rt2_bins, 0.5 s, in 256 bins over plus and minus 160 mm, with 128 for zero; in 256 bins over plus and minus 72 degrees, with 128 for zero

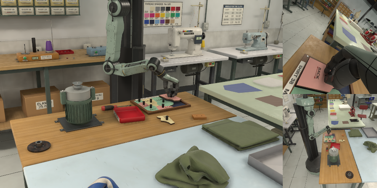R 78 367 50, -4 6 -100, -52 85 7, 5, tips 19 44 149, 31 67 150, 8 69 150, -13 50 72. Base. Camera 1929 602 679, -92 -22 -32, -24 97 2

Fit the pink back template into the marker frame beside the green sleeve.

0 128 128 124 128 128 127 255 128 128 128 128 128 128 128 128 128 128 128 128 128 128 128
